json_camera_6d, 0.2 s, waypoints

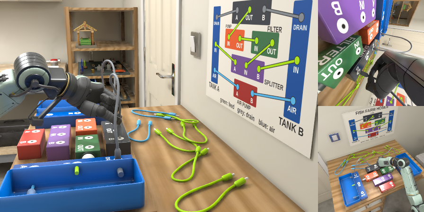R -95 40 901, 86 50 10, -3 -14 99, 0, tips 23 45 129, 25 62 131, 9 54 76, -13 51 67. Base. Camera 371, 0 -97 -25
{"arm": {"position": [-0.095, 0.040, 0.901], "rotation": [-0.507, 0.856, 0.103, -0.031, -0.138, 0.990], "gripper": 0.000, "thumb": [0.023, 0.045, 0.129], "index": [0.025, 0.062, 0.131], "middle": [0.009, 0.054, 0.076], "ring": [-0.013, 0.051, 0.067]}, "base": [0.000, 0.000, 0.000]}

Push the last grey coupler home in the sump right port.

{"arm": {"position": [-0.095, 0.053, 0.904], "rotation": [-0.508, 0.855, 0.103, -0.031, -0.137, 0.990], "gripper": 0.000, "thumb": [0.027, 0.071, 0.113], "index": [0.031, 0.039, 0.113], "middle": [0.008, 0.053, 0.076], "ring": [-0.013, 0.051, 0.068]}, "base": [0.000, 0.000, 0.000]}
